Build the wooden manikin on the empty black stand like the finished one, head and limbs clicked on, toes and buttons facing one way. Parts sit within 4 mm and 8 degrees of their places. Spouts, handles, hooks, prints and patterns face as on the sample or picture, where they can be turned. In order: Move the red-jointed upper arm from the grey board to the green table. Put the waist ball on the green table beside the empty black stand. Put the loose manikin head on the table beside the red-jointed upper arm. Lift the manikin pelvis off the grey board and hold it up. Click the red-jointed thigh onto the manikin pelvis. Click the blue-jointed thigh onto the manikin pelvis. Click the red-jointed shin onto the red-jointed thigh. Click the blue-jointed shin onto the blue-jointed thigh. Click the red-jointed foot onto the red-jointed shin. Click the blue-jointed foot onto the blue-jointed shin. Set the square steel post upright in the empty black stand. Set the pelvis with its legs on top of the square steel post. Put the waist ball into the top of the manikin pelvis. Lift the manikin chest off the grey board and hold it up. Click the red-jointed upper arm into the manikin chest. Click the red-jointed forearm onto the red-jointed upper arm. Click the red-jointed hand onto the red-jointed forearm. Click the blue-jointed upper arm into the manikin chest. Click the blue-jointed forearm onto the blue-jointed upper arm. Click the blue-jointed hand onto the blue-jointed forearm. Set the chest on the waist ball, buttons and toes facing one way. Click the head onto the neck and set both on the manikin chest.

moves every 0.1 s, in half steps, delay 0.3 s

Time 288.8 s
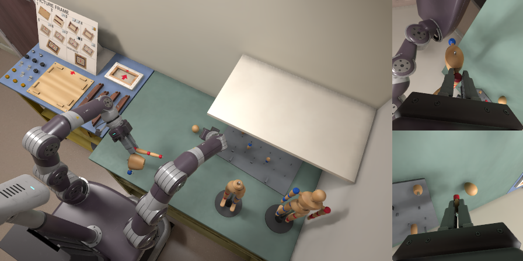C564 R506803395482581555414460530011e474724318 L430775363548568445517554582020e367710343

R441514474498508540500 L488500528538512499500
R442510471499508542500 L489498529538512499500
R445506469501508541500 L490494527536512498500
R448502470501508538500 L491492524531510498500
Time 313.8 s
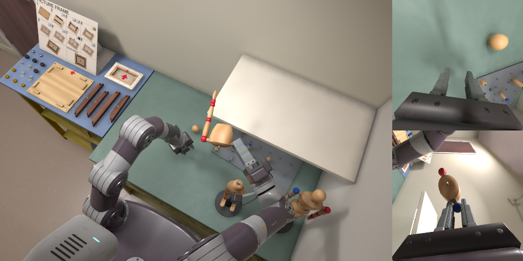C564 R525690336450485586493402479020e504662254 L487807379527595512581470550038e451693344

L544496525530528504500
L546492524529528506500
L548490523529526506500
L550490522529524506500
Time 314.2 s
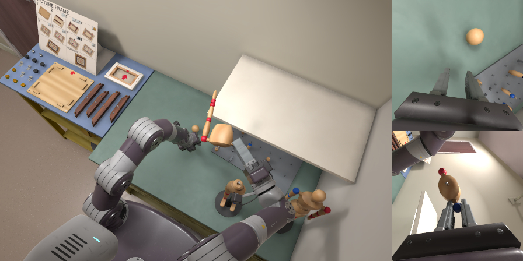C564 R525690336450485586493402479020e504662254 L496808385526593526590467527038e457695343

L553488520531526505500
L554486518531526505500
L557482516530524504500
L560482512530524504500
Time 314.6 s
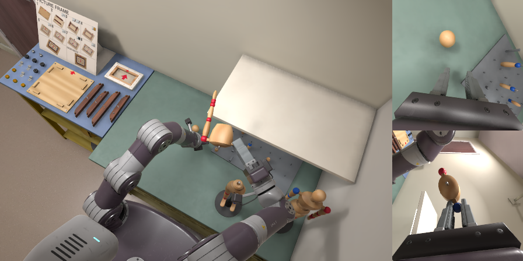C564 R525690336450485586493402479020e504662254 L506807390528588539595468503038e464697342

L562482511532526503500
L561482509533524504496
L563478505533524504500
L565476502533524504500
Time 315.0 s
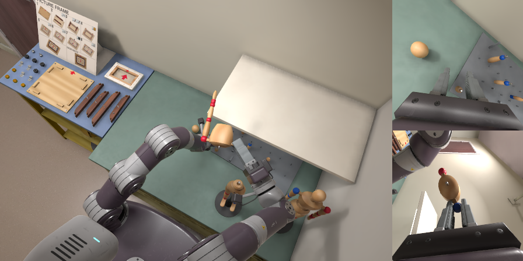C564 R525690336450485586493402479020e504662254 L518804394533579552594474479038e469700339

L567476501532524503500
L569478500532522503500
L566484503530518504500
L562490508527516503500
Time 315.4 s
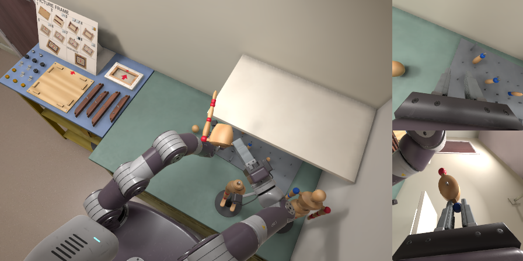C564 R525690336450485586493402479020e504662254 L531800395540567562590485458034e475704336

L544500512516510500500
L524504514508506498500
L508504509502502499500
L500500504
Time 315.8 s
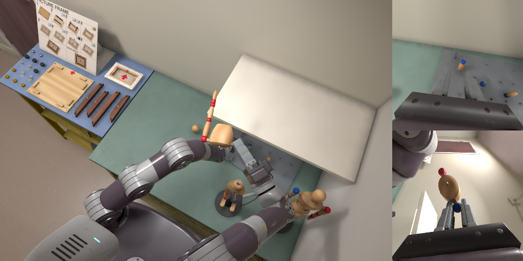C564 R525690336450485586493402479020e504662254 L545797396547555569583499445034e480711334

hold
hold
hold
hold
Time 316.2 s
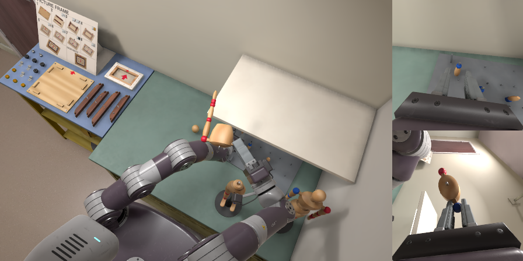C564 R525690336450485585493402479020e504662254 L549798398549553570582500443034e482715334

hold
R496498500 L496498500
R491496501 L494498501
hold
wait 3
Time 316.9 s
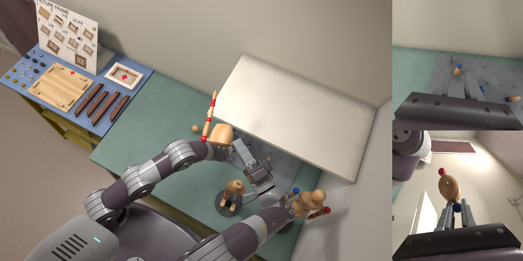C564 R525690336450485585493402479020e504662254 L548798398549553570582500443034e481715335

L508504509
L519510521
L526514529
L527514531
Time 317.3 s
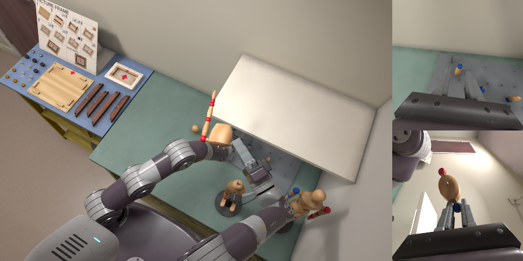C564 R524689336450485585493402479020e504662254 L548798398549553570582500443034e481715335

L523516528502500499500
L518516524
L513512518
L510508513
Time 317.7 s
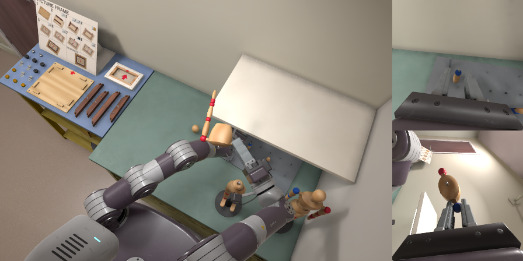C564 R524689336450485586493402479020e504662254 L554802405548553570582500443034e483722337

L504502507
hold
hold
hold
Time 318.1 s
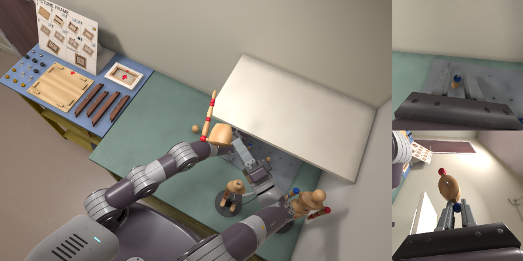C564 R524689336450485585493402479020e504662254 L557805408548552570582500443034e484730339

hold
L497498499500500500466
hold
hold
hold
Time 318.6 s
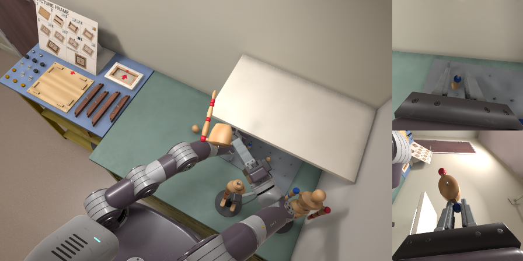C564 R524689336450485585493402479020e504662254 L557804408549552570582500443032e483730339

L497490499
L497478499
L497466499
L497460499
L497462499
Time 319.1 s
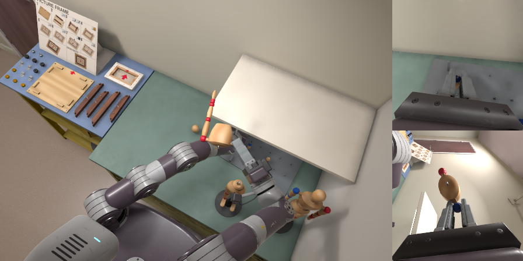C564 R524689336450485585493402479020e504662254 L557804409548552570582501443015e483730339

L497468499
L496478498
hold
hold
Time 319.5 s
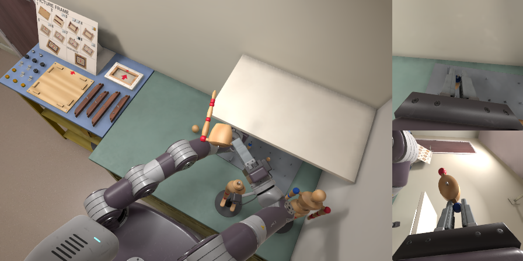C564 R524689336450485585493402479020e504662254 L557797409549552570582500443015e483724338

hold
L483490491497498502500
L466486480492498502500
L438490476479496500500
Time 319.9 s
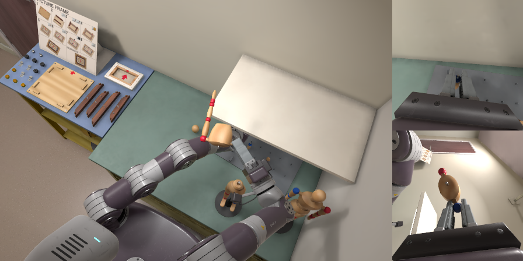C564 R524689336450485585493402479020e504662254 L557794408548552570582501443015e482722338

L415498477468492500500
L408500481461488500500
L410502485460486498500
L415502484460486495500
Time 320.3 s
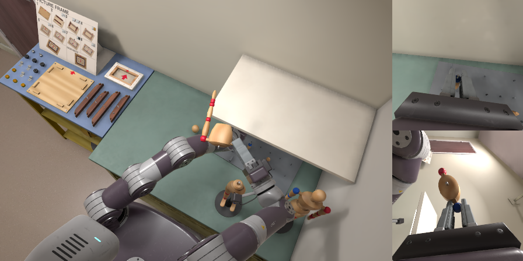C564 R524689336450485585493403479020e504662254 L549793405547559566583495445015e477711338

L418500482462484494500
L420498477462482494500
L423498475462482494500
L425498474463482496500
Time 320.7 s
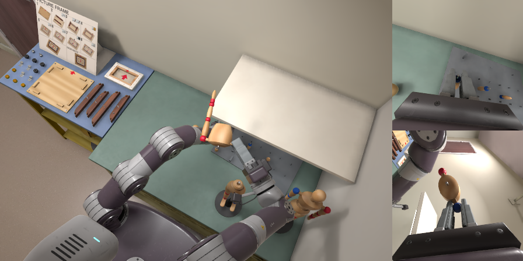C564 R524689336450485585493402479020e504662254 L534793402544572554587481454015e470702340

R497496499 L427496473463480496500
R498484492498494497500 L429494469461480497500
R497472483498488492500 L432492465462480499500
R486472480496480486500 L433488464464478498500
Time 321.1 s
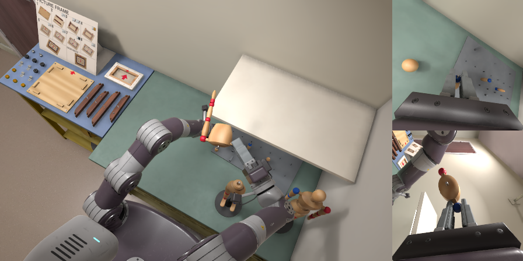C564 R524689336450485585493402479020e504662254 L519792398542582539590467472015e462694342

R473480481495474482500 L437486462466478497500
R463492484493470479500 L441484462463478496500
R463504487492468477500 L443482461463478496500
R462512490492468477500 L448480461464478498500
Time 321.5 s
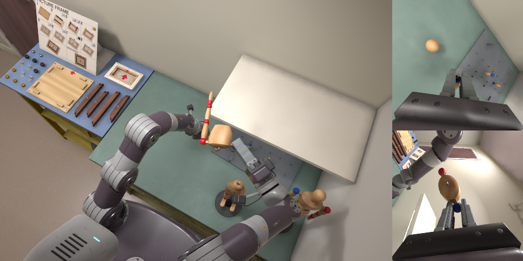C564 R523685334443490581489403480020e504662254 L506790392540589523592460495015e454687343

R462516490492468477500 L449478460464478498500
R464520489492468477500 L452474456464478498500
R464524489492466477500 L455472457464478498500
R466528489493466479500 L456470456464478498500
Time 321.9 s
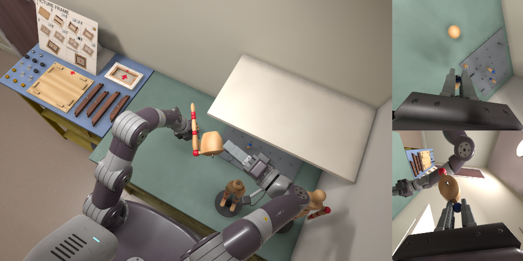C564 R516686331425505567478404482020e505662255 L495787384541591507589459519015e446682342

R469528490494468478500 L459470457464478498500
R470532492494468478500 L461466456465478499500
R470532492495468480500 L462464455465480499500
R471534494495466480500 L465462455462480499500
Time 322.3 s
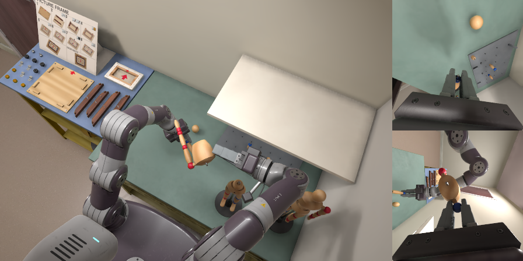C564 R509691330414522546467407481020e508662259 L486782376543590491583465543015e439678341

R474536494497466479500 L468460456462478499500
R473538497498466480500 L469458458463478500500
R473540497498466480500 L472456459463480500500
R473542497498464480500 L473454458463480500500
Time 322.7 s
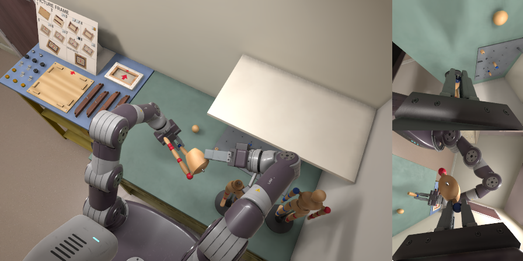C564 R503698328410537524458413476020e511663264 L478775367547585476575476562015e433675338

R472542500499464482500 L477454460463482500500
R471546503500464484500 L478452462463482500500
R468550505500464484500 L481450463462482501500
R466554508501464486500 L482448464462482501500
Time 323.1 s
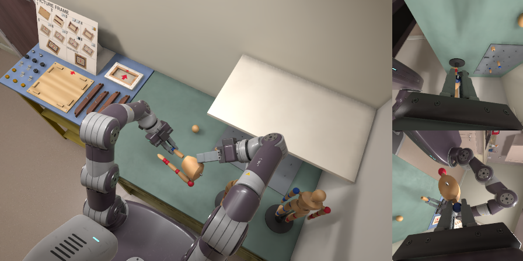C564 R497707328413550500453419466020e512665271 L472766359552577463564494577015e428672335

R460558511502464487500 L485446465460484502500
R458562515503468489500 L488446468461484504500
R458562515504474491500 L493448472462486506500
R468546512501484495500 L500452477465488507500
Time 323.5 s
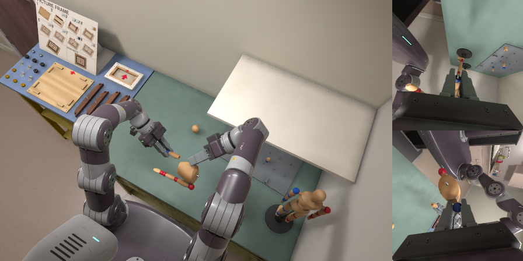C564 R490719330424560475456425452020e510669283 L468755351558565450552518584015e423669332

R479528507501492497500 L510460481470490508500
R490512503 L516472484479494507500
L518482487490496506500
L512490493495498503500
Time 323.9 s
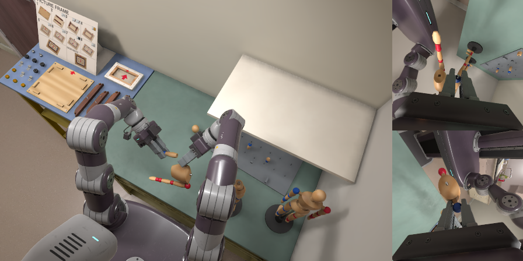C564 R483730333433565464460427444020e508672289 L467746347561554442543539581015e422668330

hold
R501498497 L501498497
hold
hold
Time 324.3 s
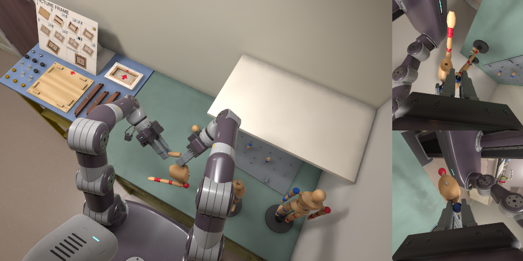C564 R481732333433565464460428443020e507672290 L470742344560551439538549578015e423668329

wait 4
R502498496 L502500496
hold
hold
hold
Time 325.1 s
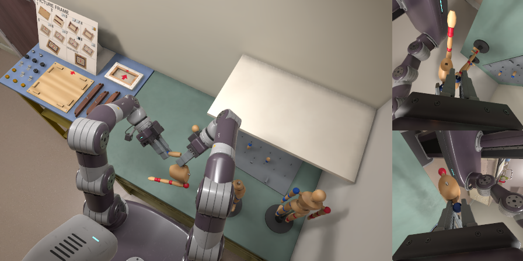C564 R481732333433565464460428443020e507672290 L470742344560551438539549578015e423668329

hold
L494492490
L492486482502502499500
L488482475502504499500
L487482473
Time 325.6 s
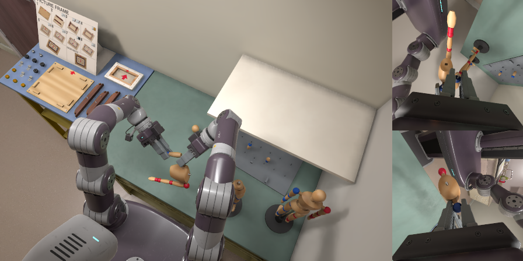C564 R482732333433565464460428443020e507672290 L471742344560551438539549578015e424668329

L489484476501504502500
L492488482
hold
hold
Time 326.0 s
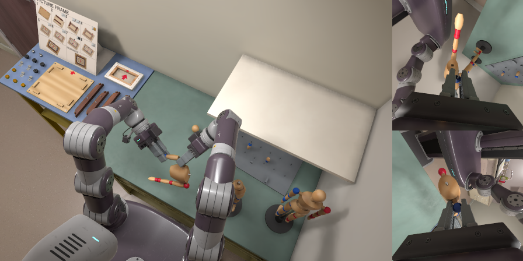C564 R482732333433565464460428443020e507672290 L468739340560551438540548578015e422666325

L501498497
hold
hold
hold
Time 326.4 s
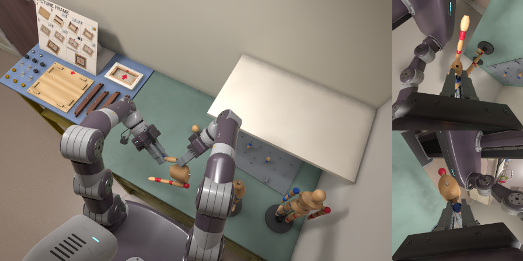C564 R482732333433565464460428443020e507672290 L467738338558552437541548578015e422665322

L499498498
L499496498503502501500
L503496498
L507496496
L510494494
L510494494
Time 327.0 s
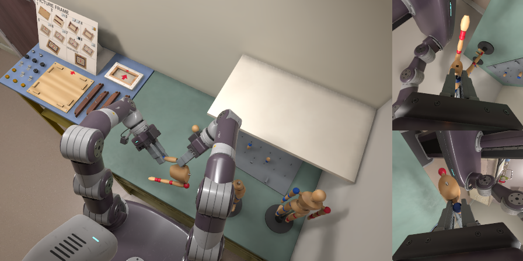C564 R482732333433565464460428443020e507672290 L467738338558552437541548578015e422665322

L509496495
L507496496
hold
hold
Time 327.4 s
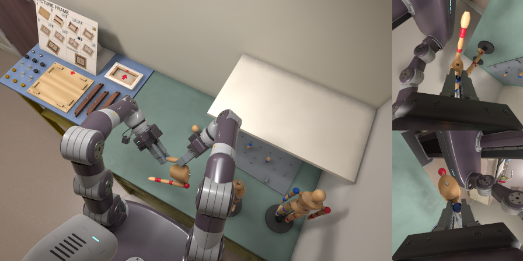C564 R482732333433565464460428443020e507672290 L469737338558552437541548578015e422665321

hold
L502498496
R498500497 L504498495
R496500498 L506496494
R496500498 L507496496499500498500
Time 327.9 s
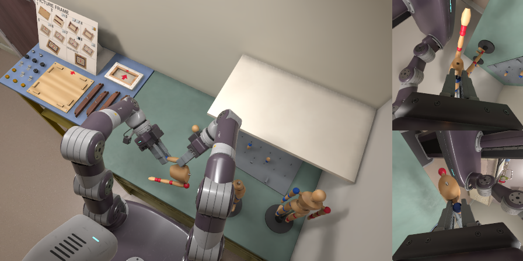C564 R482732333433565464460428443020e507672290 L470736337558552437541548578015e423665321

R495500499 L507496496
hold
hold
hold
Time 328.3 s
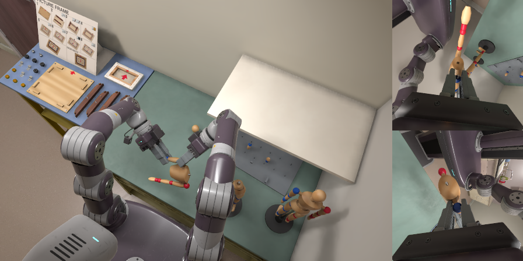C564 R482732333434565464460428443020e507672290 L471736337558552437541548577015e423665321

R496500498 L502498496
R498498497500500500500 L501498497
R501498497 L499498498500500500500
R502496496
L497498499
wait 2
L497500499500500500519
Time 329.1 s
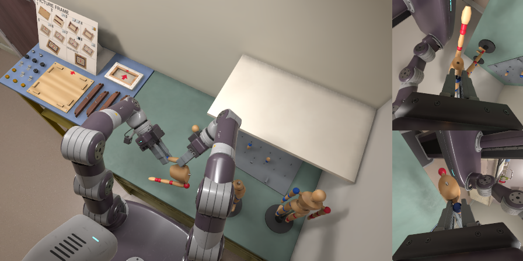C564 R482732333434565464460428443020e507672290 L471736337558552437542548577015e423665321

hold
hold
hold
L493492504
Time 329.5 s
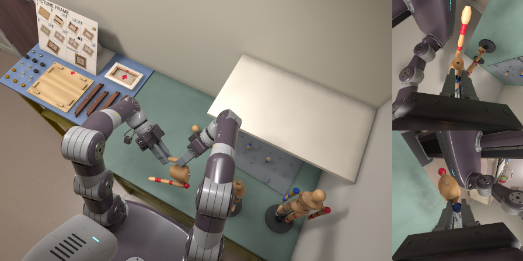C564 R482731333434565464460428443020e507672290 L471736337558552437542548577029e423665321

L480480518
R508496491500502500500 L471478521506504499500
R520490479500508500500 L467486510515508498500
R544484463499516498500 L481502499524514493500
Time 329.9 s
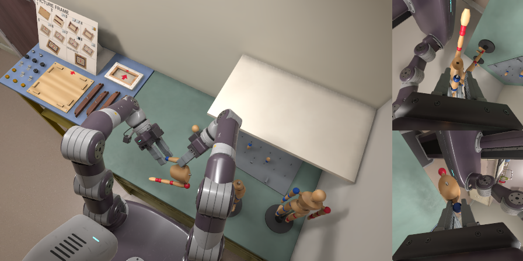C564 R482731333434565464460428443020e507672290 L469735338558552437542548577034e423665321

R569482451499524498500 L509522495529518490500
R586486446499530498500 L532536500532518488500
R594492443497532499500 L543542507532518488500
R591494438497534499500 L545542511534520487500
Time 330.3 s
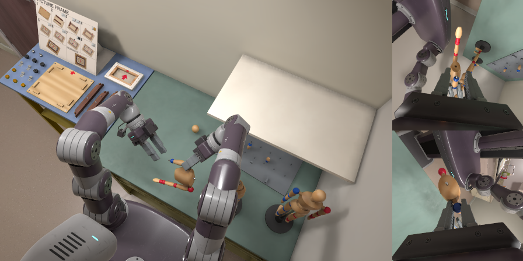C564 R488729328431566469455428447020e509670285 L464734341555557440548537579034e421664319

R586496432499534498500 L549540513534520487500
R580500426499536498500 L549540513534518487500
R574504423497536499500 L552540514533518486500
R567508427497534499500 L554538518535518485500
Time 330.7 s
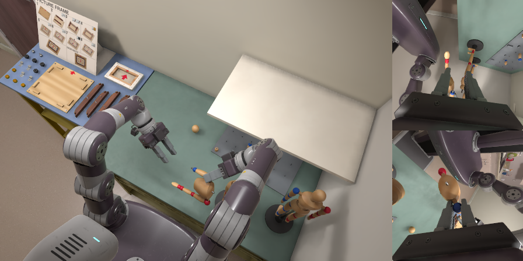C564 R507728317425565487444428460020e513666273 L473743343552566446562514577034e424665321

R562512435499532498500 L557538518536518486500
R548512452499524498500 L557536518534518487500
R533512469499516498500 L557536518534518487500
R519510485 L559536519534518487500
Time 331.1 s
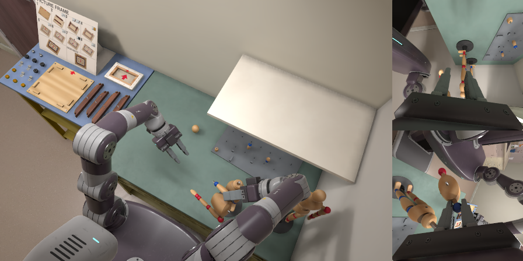C564 R522729302424565506435428476020e514664263 L485751346552573456572489568034e429667324

L559534519535518489500
L559532519537518488500
L558530517537518488500
L560530516535518489500
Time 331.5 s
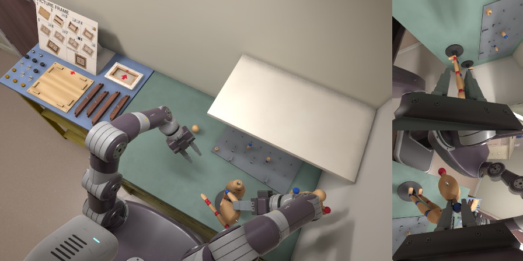C564 R528731297426566514433428483020e516664260 L497759350553578466579469553034e435669326

L560530516536518491500
L560530516536516491500
L558528517537516492500
L559528519537516492500
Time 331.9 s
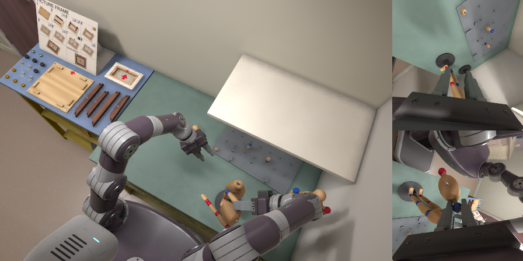C564 R528731297426566513433428482020e516664260 L510766354555581479582453531034e443672328

L558528517538516494500
L557526516537516497500
L556526517537516497500
L556526517538516499500
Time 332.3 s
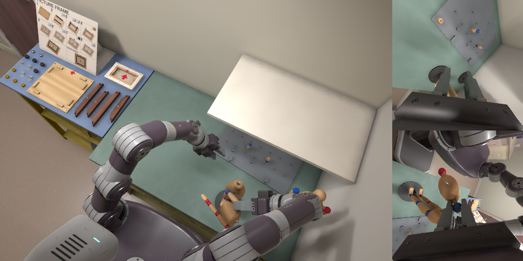C564 R529731297426566514433428482020e516664260 L522772358557582493582444507034e451676328

L553526516539514500500
L551524517539514503500
R497498499 L548524519539512503500
L546522520540512505500
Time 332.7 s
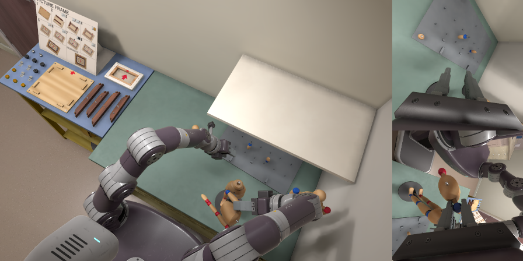C564 R529731297426566514433428482020e516664260 L534778361557582508582445483034e459682328

L541522520539512508500
L540522521538510510500
L536524523537510513500
L533526525537508516500
